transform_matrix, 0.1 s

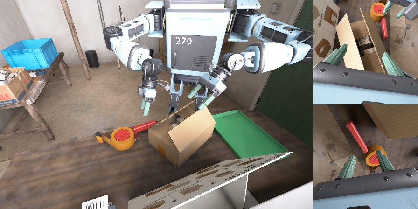R 523 -151 148, 24 -15 -96, 84 53 13, 56. L 483 78 218, 42 -54 -73, -85 -52 -10, 93. Base. Camera 1029 84 586, -76 -26 -59, -31 95 -2
right matrix: -0.486 0.839 0.244 0.523 0.835 0.528 -0.154 -0.151 -0.258 0.129 -0.957 0.148; gripper: 0.056
left matrix: 0.327 -0.848 0.417 0.483 -0.662 -0.521 -0.539 0.078 0.674 -0.100 -0.732 0.218; gripper: 0.093
base: 0.000 0.000 0.000

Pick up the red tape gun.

right matrix: -0.615 0.753 0.236 0.534 0.724 0.657 -0.209 -0.165 -0.312 0.043 -0.949 0.110
left matrix: 0.484 -0.687 0.542 0.481 -0.505 -0.725 -0.469 0.076 0.715 -0.046 -0.698 0.213
